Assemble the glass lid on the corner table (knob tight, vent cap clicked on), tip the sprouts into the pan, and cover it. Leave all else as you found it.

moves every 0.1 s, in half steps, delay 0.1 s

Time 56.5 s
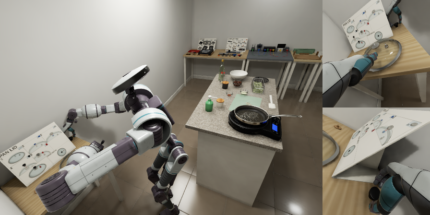C532 R248746528500600500419500441053t521521653i534594655m509594655e371707588 L341746439500600500600500493035t572372591i538323620m507310625e383642333

hold
Rm500499500
Rt500504500i500496500m500496500
Rt500505500i500495500m500495500
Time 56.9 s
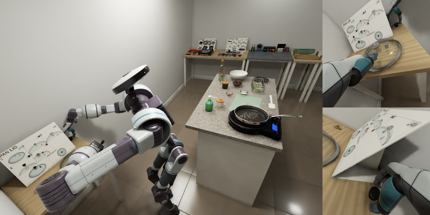C532 R248746528500600500419500441053t521521653i534594655m509594655e371707588 L341746439500600500600500493035t572372591i538323620m507310625e383642333

Rt500505500i500495500m500495500
Rt500504500i500495500m500495500
Rt500504500i500495500m500495500
Rt500504500i500495500m500495500
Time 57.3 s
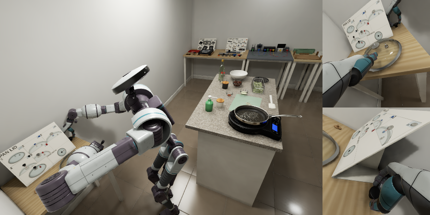C532 R248746528500600500419500441040t521527653i534587655m509587655e371707588 L341746439500600500600500493035t572372591i538323620m507310625e383642333

Rt500504500i500495500m500495500
Rt500499500i500501500m500495500
Rt500499500i500501500m500495500
Rt501510498i499495499m500497499
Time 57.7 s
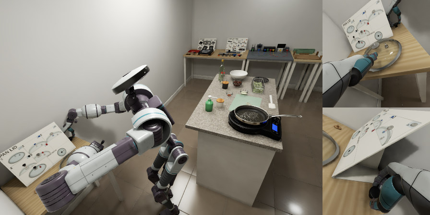C532 R248746528500600500419500441036t521527654i534585655m509582655e371707588 L341746439500600500600500493035t572372591i538323620m507310625e383642333

Rt502522495i499489498m500493497
Rt502522495
Rt502523494i499488497m499491496
Rt502523494m499490496
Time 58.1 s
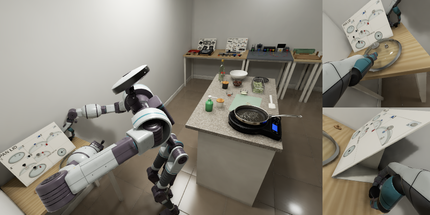C532 R248746528500600500419500441032t521530653i534584655m509581655e371707588 L341746439500600500600500493035t572372591i538323620m507310625e383642333

Rt502523494i498487497
Rt502524494i498487496
Rm500490496
R500500500t503525493i498486496m500489495
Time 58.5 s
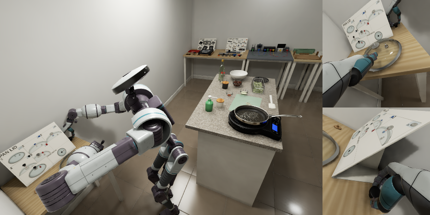C532 R248746528500600500419500441031t521530653i534584655m509581654e371707588 L341746439500600500600500493035t572372591i538323620m507310625e383642333

R500494500t503526492
R502482501t504527492
R506466505
R522456511t504528492i497485496m499488495
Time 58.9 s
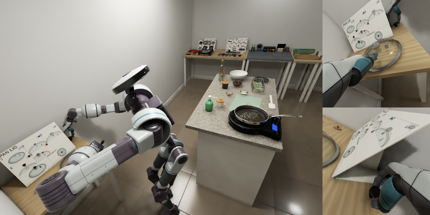C532 R248744528500600500419500441031t521531653i534584655m509581654e371707589 L341746439500600500600500493035t572372591i538323620m507310625e383642333

R550458527
R578466539t504529491i497482495m499487495
R595472539t504531490i498481494m499486495
R596474519
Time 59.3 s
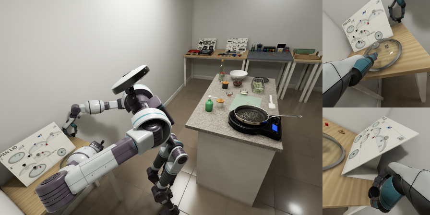C532 R260736534499600500419500441029t521532653i534583655m509579653e378702598 L341746439500600500600500493035t572372591i538323620m507310625e383642333

R584476475500502497500
R568478433500504497500i497482495
R548480406500504497500
R533482397498504499500
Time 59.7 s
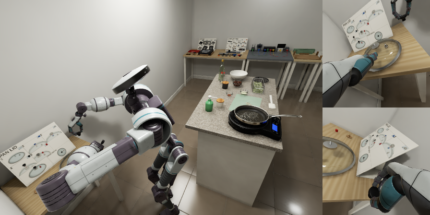C532 R276731527499600500418500443029t521532653i534583655m508579654e388697607 L341745439500600500600500493035t572372591i538323620m507310625e383642333

R528482393498504499500
R528482393498504499500
R528480396500504500500
R530482394500504500500
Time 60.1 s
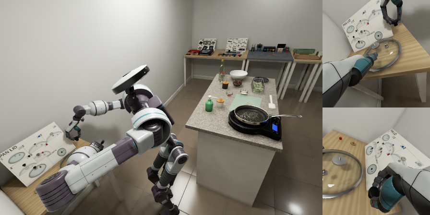C532 R281727506500600500416500445029t521532653i534583655m508579654e382703600 L341746439500600500600500493035t572372591i538323620m507310625e383642333

R528482393500504500500
R528482393500504500500
R528480393500504500500
R528482396500504500500
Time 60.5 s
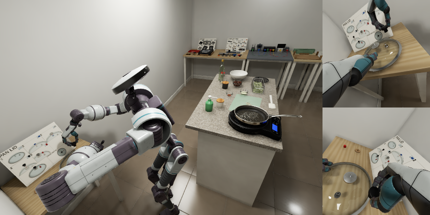C532 R287723485500600500415500448029t521532653i534583655m508579654e373710587 L341746439500600500600500493035t572372591i538323620m507310625e383642333

R526482399500504500500
R523484410500504500500
R519488432500504500500
R514492455
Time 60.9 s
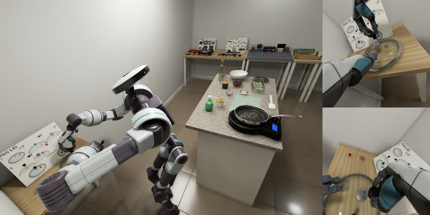C532 R292720465500600500413500450029t521532653i534583655m508579654e364716571 L341746439500600500600500493035t572372591i538323620m507310625e383642333

R507496480
R502498494
hold
hold
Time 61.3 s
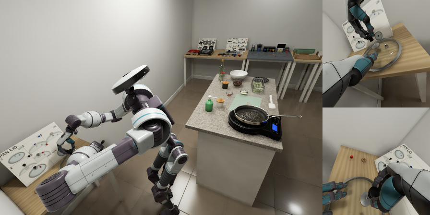C532 R293719461500600500413500451029t521532653i534583655m508579654e361718566 L341746439500600500600500493035t572372591i538323620m507310625e383642333

R503510500i497481494m500488495 L500506500
R504520498 L500514500
R503522500 L500518500
R500516500 L502518501
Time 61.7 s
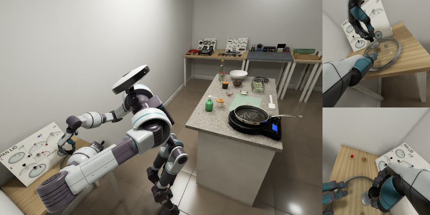C532 R294722461500600500413500451029t521532653i534583655m509579654e362718566 L341747439500600500600500493035t572372591i538323620m507310625e383643333

R500510500 L503518500
R500510500 L503520500m500501501e498510503
R500508500 L501516498m500502503e498502503
R499510502 L500512500m500503504
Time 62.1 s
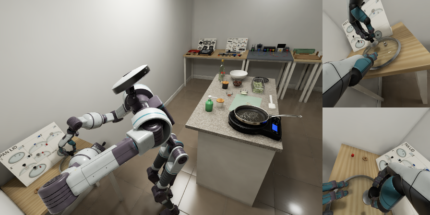C532 R294724461500600500413500451029t521532653i534583655m509579654e364719567 L341750439498600500600502493037t572372591i538321617m506308622e383646333

R497510500 Li500503503m500504505
R497510500 Lm500503504
R497506500 Li500503504m500504504
R499506502 Li500503504
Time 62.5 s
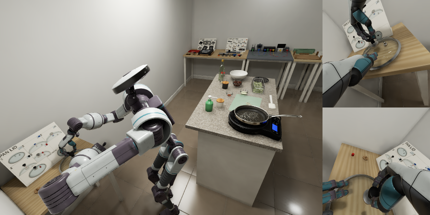C532 R294726461500600500413500451029t521532653i534583655m509579654e365720567 L341750440497600500600503493037t572372591i537321617m506308623e383646333

R499506502 Lm500504505
R499508502 Lm500506506
Li500504504m500506507
R497506500
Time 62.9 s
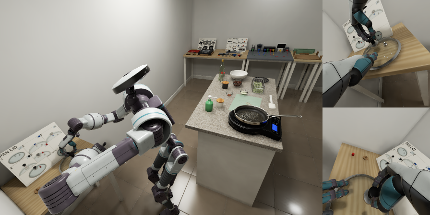C532 R294726461500600500413500451029t522532653i534583655m509579654e365720567 L341750439497600500600504493036t572372591i538322618m506309624e383646333

Li500504504m501506507
hold
hold
R499506502500544500500 Li500504504
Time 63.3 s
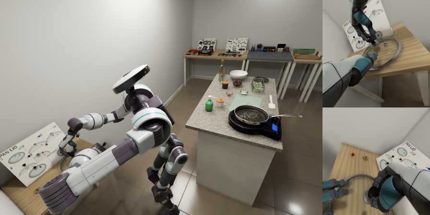C532 R294726461500600500413500451029t522532653i534583655m509579653e365720567 L341750439496600500600504494035t572372591i537323619m506310625e383646333

R499506502500588500500
R501506498500612500500 Li500504505m502504505
R502504494503608500500t503532490i497481494m500489496e474534388 Li500503504
R500502490503580500500e439460459 Li500504505
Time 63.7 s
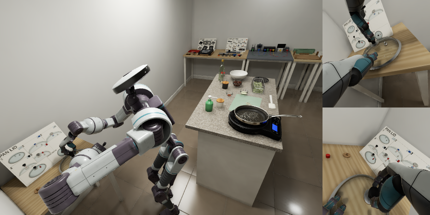C532 R295726461500600499400500506029t521532653i534583655m509579653e364727556 L341750439497600500600503494034t572372591i538323619m505312628e383647333

R499504492503548500500e409388531 Lm503503503
R498506503503530500500i497483495m499485494e406356562 Li501503504
R499506504501526498500e422366544
R498506503500526497500e435380526 Li501503503m505502501
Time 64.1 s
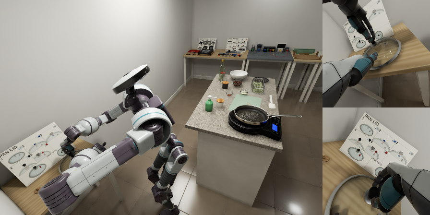C532 R295726460499600500408499539029t519532653i534583655m509580654e350711555 L341750439496600500600504495034t572372591i537323620m505312628e383647333

R498506503500526497500e445392513 Li501502503m505502501
R498506503500526497500e452402501 L499510502499502492500m504501501
R498506503501526498500e459412494
R498506503501528498500e462414487 Li501507507m504501502
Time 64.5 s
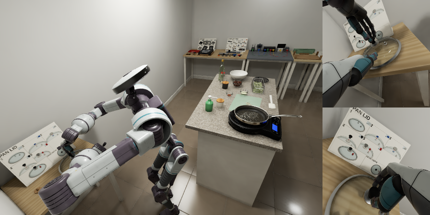C532 R295726460499600500416500555029t520532653i534583655m509579653e338689559 L341750439496600500600504495034t572372591i537322619m506312627e383647333

R499506502500536497500e458404476 L499508502i501504503
R499506502500544497500e457398467 Li501507507m503500500
R499506502501548498500e461404458 Li501502500
R498506503501550498500e468418456 Li501501500m503499499
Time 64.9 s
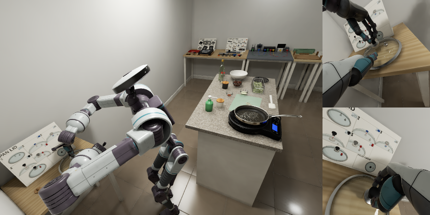C532 R295726460499600499433500575029t520532653i534583655m509579653e330670554 L341750439496600501600504495033t572372591i538324622m507313628e383647333

R498506503501564498500e471422446 Li501502500m503499498
R499508502501586498500e470422430 Lm502499499
R497506500501582498500e478436436 Li500504503
R497506500502548497500
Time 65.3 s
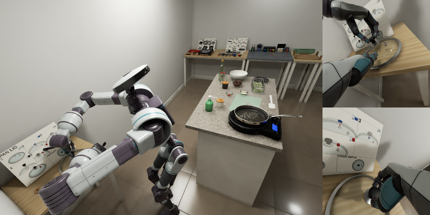C532 R295726460499600499477500597029t520532653i534583655m509579653e324654544 L341750439497600500600503495035t572372591i538323618m507310626e383647333

Li500504504
hold
Lm501501500
Rt503525493i498487496m500490496 Lm501501501
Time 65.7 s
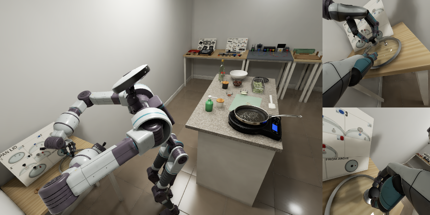C532 R295726460500600500489500599029t520532653i534583655m509579653e323650540 L341750439497600500600503494035t572372591i538323618m507310625e383647333

Rt501508498i499496499m500497499e498490496 Li500503504
R499506502500498500500t500499500i500501500m500501500 Li500503505m500501502
Re498486496 Lm500501501
Ri500501500m500501500 Li500504505
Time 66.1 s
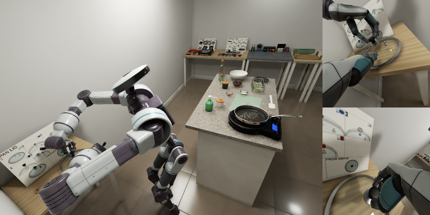C532 R295726461500600500489500599032t520530653i534584655m509580653e323648539 L341750439497600500600503494035t572372591i537323619m507310626e383647333

R498506499500498500500t500501500i500501500m500501500
R498506499500494500500t500498500i500503500m500503500 Li501503504
R498506499501482498500t501495500i500507500m500509501 Li501503504
R497504498501464498500t502493500i499507500m500512501
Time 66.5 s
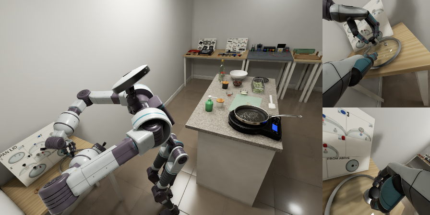C532 R295727460500600500486500599036t519528653i534586655m509583654e322647539 L341750439497600501600503494034t572372591i537323620m506311626e383647333

R497502498498434499500t502497500i500504500m500507501e507476533
R498502499497406500500t501500500
R499502502497390500500e523462575
R500500503499386502500 Li501502503
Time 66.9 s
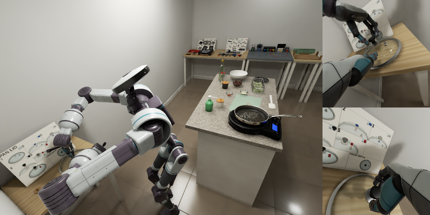C532 R295728460500600500440500580047t521524653i534592655m509592655e324643545 L341750439497600501600503494034t572372591i537323620m507311626e383647333

R499498502497386500500e540468600
R502504501498388499500 Li502502502
R500500500496388499500e554484608 Li502506506
R500502500496388499500 Li502505505m500500501
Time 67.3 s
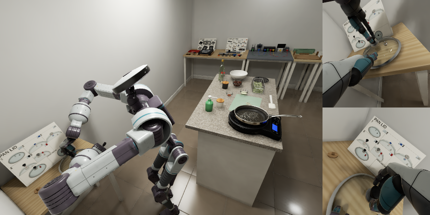C532 R295728460500600502401500514047t521524653i534592655m509592655e331637563 L341750439497600501600503494035t572372591i537322619m507311626e383647333

R499498502496396499500e554490591 Li502502502
R500500503496404499500 Li502502502
R497498500494416498500e534480548 Lm500499499
R497502500494428498500
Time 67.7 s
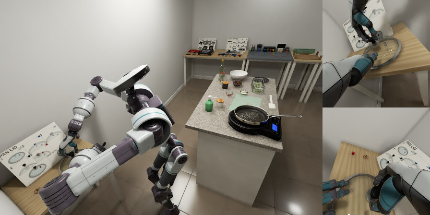C532 R295727460500600502416501446047t521524653i534592655m509592655e340634580 L341750439497600501600503494035t572372591i538322619m506310626e383647333

R497500500496440499500
R500500500497444498500 Lm500501501
R498500499497446498500e499472492
R496500499498448499500
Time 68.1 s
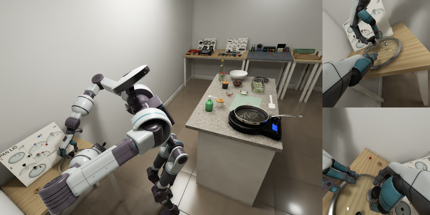C532 R295727460500600501446500416047t521524653i534592655m509592655e343630583 L341750439497600501600503494035t572372591i538322619m506310625e383647333

R496500499498450499500e497514498 Li501504504m501499499
R497504500500452497500e496552505 Lm501499499
R497502500500452497500e498570509 Lm501500499
R497500500500444497500e492570497 Lm501502501
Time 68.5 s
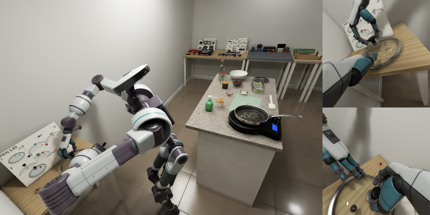C532 R295728460499600501479501402047t521524653i534592655m509592655e343632582 L341750439497600501600503494036t572372591i538322618m506309625e383647333

R497500500498434499500 Li501504505m501501500
R498502499498428499500 Li501504505m501502501
R498500499500416497500e465532446 Lm501502502
R498502499501404496500 Li502504505
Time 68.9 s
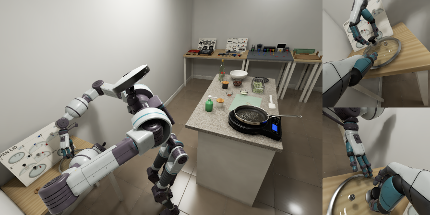C532 R295727460499600500524500403047t521524653i534592655m509592655e340644580 L341750439497600500600503494035t572372591i537323619m506311625e383647333

R498502499501394498500e450518410 Lm501500500
R497502498501390498500 Lm501501501
R497500498503388500500e450502390 Li502504504
R498502499504386498500e454496385 Li502503503
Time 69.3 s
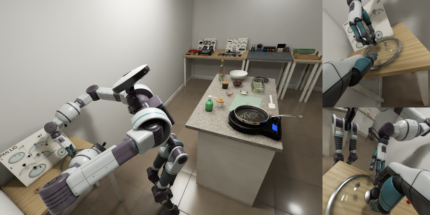C532 R295727460499600498583499445047t521524653i534592655m509592655e331648565 L341750439497600500600503494034t572372591i538323620m507312626e383647333

R498500499506386499500e462478391 Lm500500501
R498500499506388499500e469474399 Li502504504
R498500499504388501500
R497500500504388501500e483478427 Lm500501501
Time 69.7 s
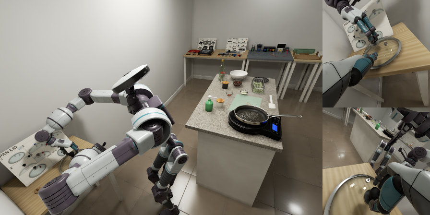C532 R295727460501600498598500520047t521524653i534592655m509592655e324646545 L341750439497600501600503494035t572372591i538323619m507311626e383647333

R497500500503388502500t500501500
R497500500505388504500e491444448 Li501504505
R498500499505418504500e495444461
R497496500503460502500 Lm500500501
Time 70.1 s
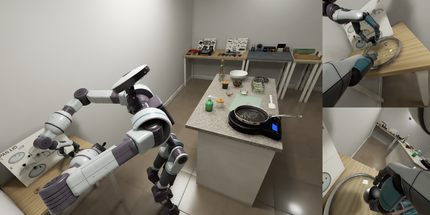C532 R295728460501600499556501583046t522525653i534592655m509592655e321641534 L341750439497600500600503494034t572372591i538323619m506311627e383647333

hold
R496502502502500501500 Lm500499500
Lm500499499
Rt500502500i500497500m500497500 Lm501498498
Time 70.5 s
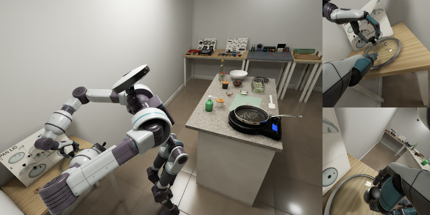C532 R295727460500600500549500587046t522525653i534592655m509592655e321636531 L341750439497600500600503494035t572372591i537322619m506310626e383647333

Rt500504500i500494500m500495500 Lm501499499
R499502502500502500500t500504500m500495500 Lm501500500
Rt500504500i500494500m500495500 Lm501500499
R499502502500502500500t500499500i500494500m500495500
